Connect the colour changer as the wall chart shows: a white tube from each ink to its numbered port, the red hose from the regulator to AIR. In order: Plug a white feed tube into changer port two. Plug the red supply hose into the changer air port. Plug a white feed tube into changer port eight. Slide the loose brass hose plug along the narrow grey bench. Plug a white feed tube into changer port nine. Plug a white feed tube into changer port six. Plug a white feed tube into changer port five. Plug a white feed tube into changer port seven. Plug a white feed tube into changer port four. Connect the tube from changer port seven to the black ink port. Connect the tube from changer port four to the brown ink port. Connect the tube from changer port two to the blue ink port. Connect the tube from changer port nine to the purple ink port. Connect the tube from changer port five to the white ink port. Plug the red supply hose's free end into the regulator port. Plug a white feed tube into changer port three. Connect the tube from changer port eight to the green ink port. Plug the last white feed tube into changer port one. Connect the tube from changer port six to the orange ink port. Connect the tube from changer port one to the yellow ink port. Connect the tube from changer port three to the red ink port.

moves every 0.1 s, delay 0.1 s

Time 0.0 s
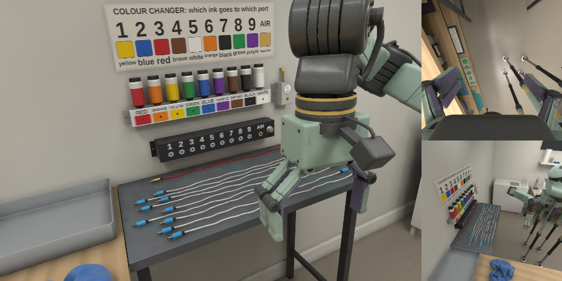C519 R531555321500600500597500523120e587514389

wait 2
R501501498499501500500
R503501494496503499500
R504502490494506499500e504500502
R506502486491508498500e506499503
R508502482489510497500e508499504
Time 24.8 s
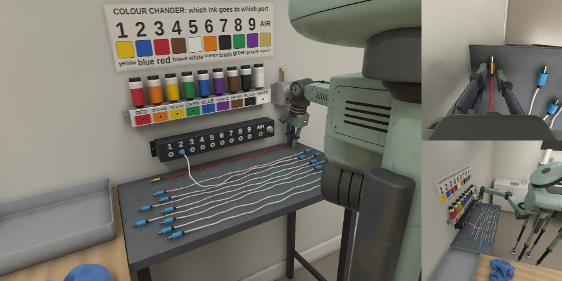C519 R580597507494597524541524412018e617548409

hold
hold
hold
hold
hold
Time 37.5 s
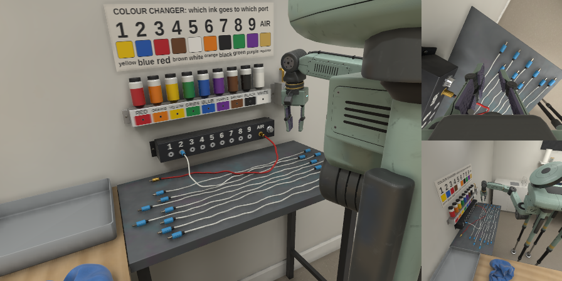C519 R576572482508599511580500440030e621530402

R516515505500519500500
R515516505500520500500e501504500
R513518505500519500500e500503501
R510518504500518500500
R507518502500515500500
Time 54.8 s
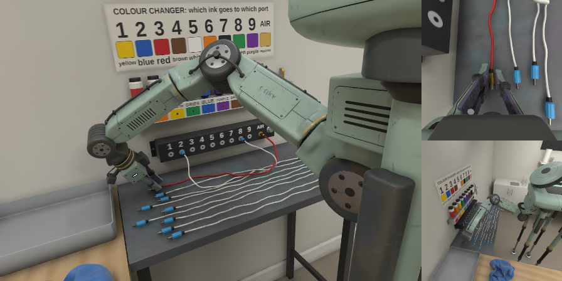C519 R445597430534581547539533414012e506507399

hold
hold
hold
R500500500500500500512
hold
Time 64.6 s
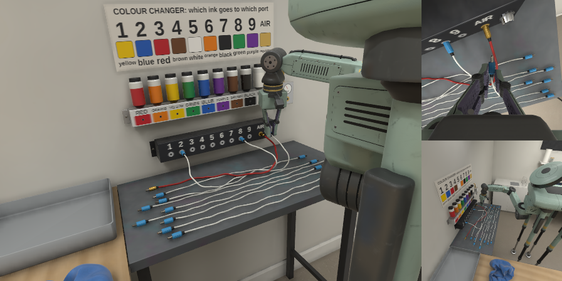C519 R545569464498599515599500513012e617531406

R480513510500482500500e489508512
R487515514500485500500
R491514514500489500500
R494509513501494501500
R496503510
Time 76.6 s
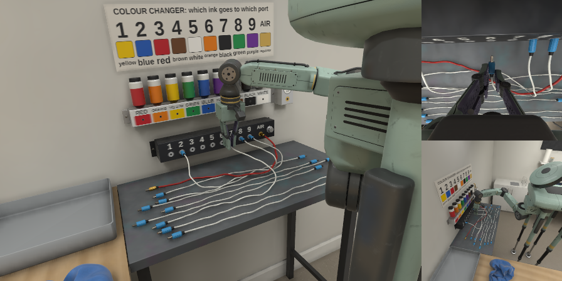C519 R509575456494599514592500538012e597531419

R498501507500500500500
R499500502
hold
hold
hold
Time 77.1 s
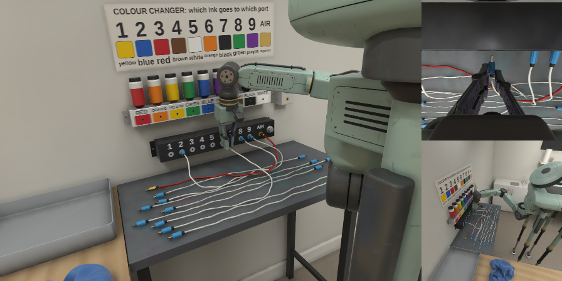C519 R508576460494599514592500540012e595532420

hold
hold
R499500502
R498500505
R497500506
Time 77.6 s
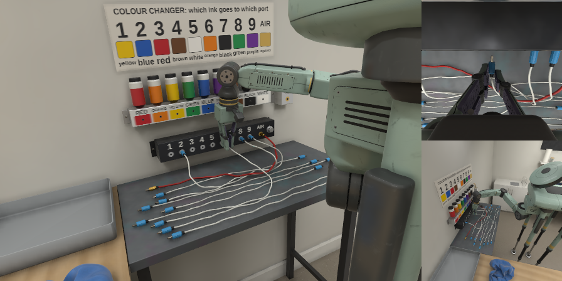C519 R508576460494599514592500540012e595532421

R497500506
R497500506
R498500505
R499500504
R499500503
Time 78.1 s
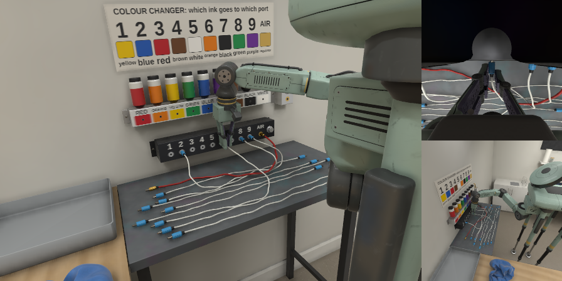C519 R507576463494599514592500540012e593532422

hold
hold
R498500504501500500500
R497500507
R496500508502500501500
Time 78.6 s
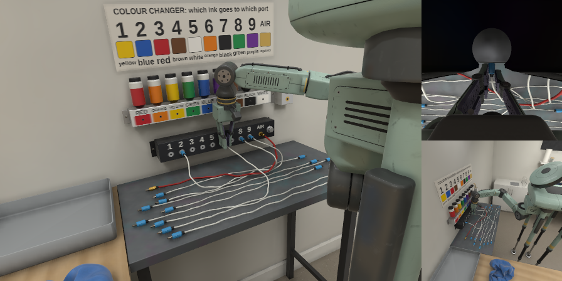C519 R506576463494599514592500540012e592532422

R496500509
hold
hold
R499500502e502496498
R501500499
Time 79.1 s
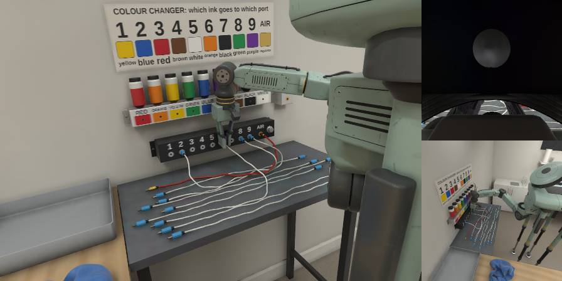C519 R506576465494599514592500540012e592532422

R501500498
hold
hold
R500499498499500500513
hold
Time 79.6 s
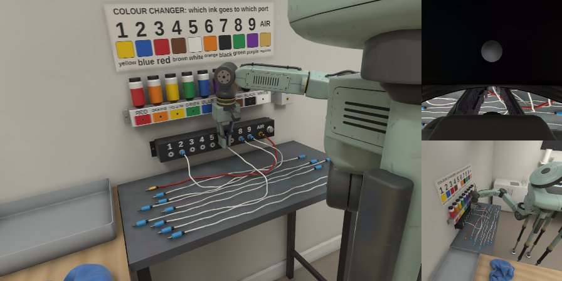C519 R506576464493599516592500540012e593532422

hold
hold
hold
hold
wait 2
R502495497500500500505
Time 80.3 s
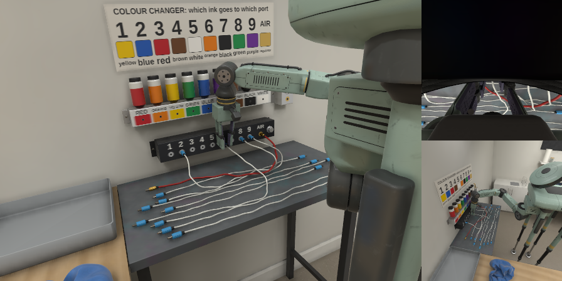C519 R506576464493599515592500540025e593532422

R504488493500499500500
R506481484500494500500
R506477476500489500500
R497482469500484499500
R486488466500481499500e497494500
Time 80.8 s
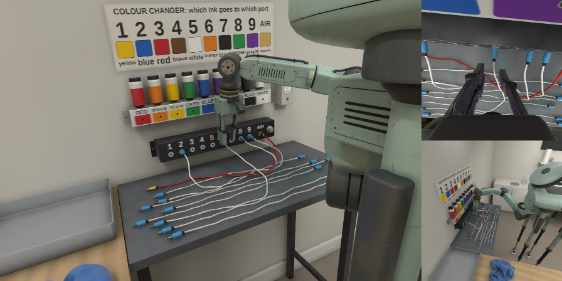C519 R508568456491599514587500550030e596530420

R477495465499480499500e490496504
R473498465499480500500e484498506
R470501466499480500500e481501508
R470501468499480500500
R469501468499480500500
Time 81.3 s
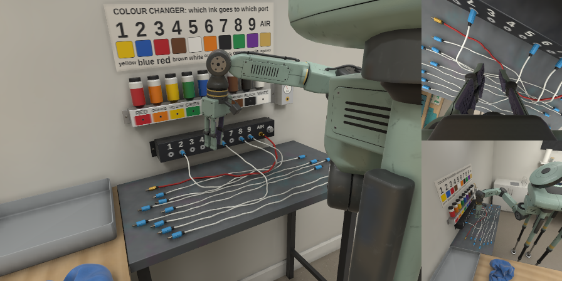C519 R495566439488599510564500577030e591528421

R470502468499480500500
R470503468500480500500e472502508
R470505468500480500500e472501507
R470506468500479500500e470501506
R471507468499479499500e469504506
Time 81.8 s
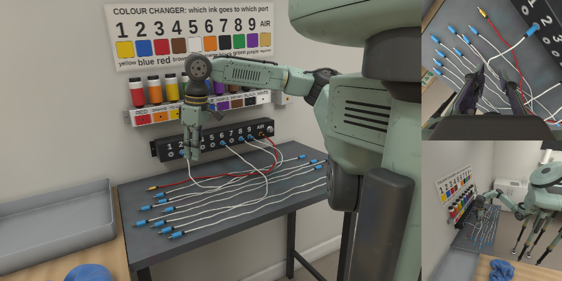C519 R478568420486599505529500596030e574529427

R471509469499480499500e468504505
R471510468500480500500
R472511469500481500500
R471512468500480500500
R471512470500480500500
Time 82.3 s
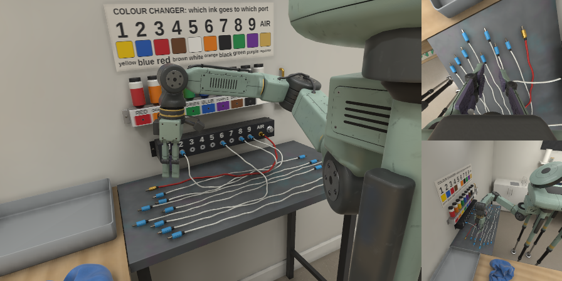C519 R463573404487599499493500600030e556532429

R472513470500480500500e466508499
R474517472500480500500e467507497
R476521474500481500500e470510497
R481522480500484500500e477513498
R487522486499488501500e485514499
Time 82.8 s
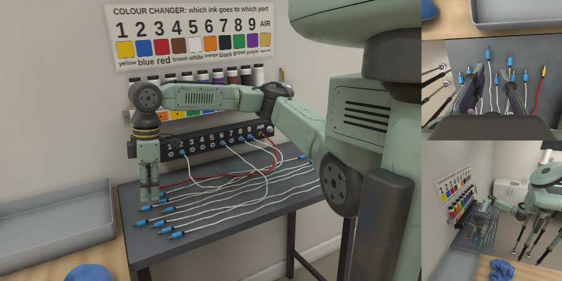C519 R450582391489599495462500593030e541536428

R494518493500493501500
R498514497
hold
R500503500
hold
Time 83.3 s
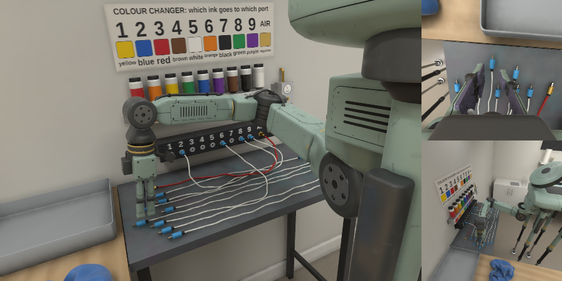C519 R448589388488599494454500589030e537541428

hold
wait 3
R500505500500501500488
R500511501500503500500
R500517501500504500500
R499519500500503500500
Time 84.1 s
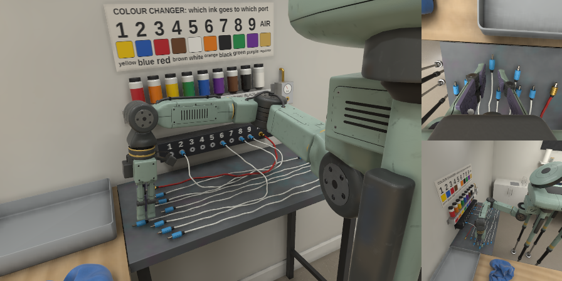C519 R448592389488599495457500590021e537542428

R499517500499502500500
R500512500500501500482
R501505500
R501502499500500500500
R500501499e501496500
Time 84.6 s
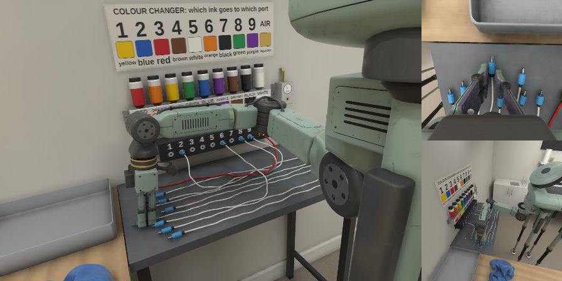C519 R448598389488599495459500591012e537546428

Re501496500
hold
R500501500
hold
R500497500
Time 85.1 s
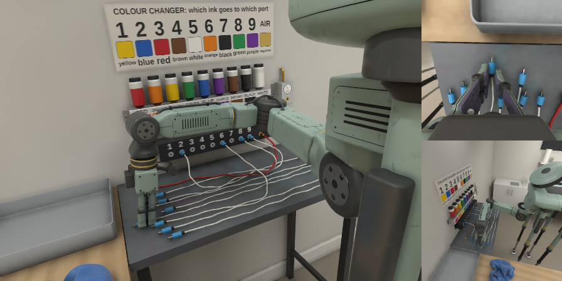C519 R448598388488599495459500591012e537544428

R500490500
R501478502500504500500
R504468504500509500500
R509463509500514500500
R514465515500517500500e517478500
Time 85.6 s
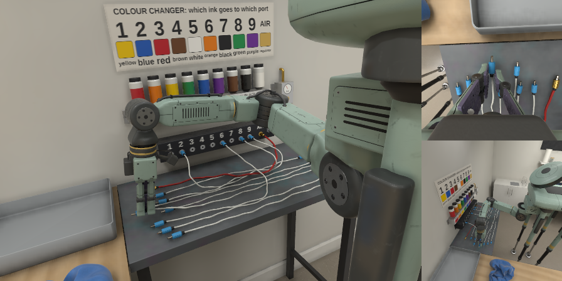C519 R450586390487599496470500595012e540539428

R519472521500519500500e524481501
R523478525500520500500e530486502
R526483528500520500500e533491502
R527487529500520500500e533490500
R527489529500520500500
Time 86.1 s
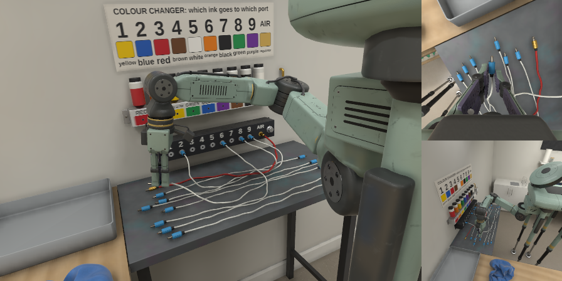C519 R462575403486599501504500600012e555532429

R528490530500520500500
R528491530500519500500
R528492530500519500500e531494496
R528493530500520500500e531492494
R528494530500520500500
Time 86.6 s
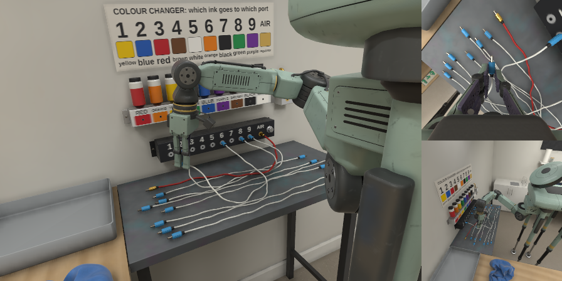C519 R475570417486599505536500593012e569530428

R528496530500520500500
R529497531500520500500
R529499531501520499500e527496492
R529500531501520499500e524496492
R528500531500519500500e522498492
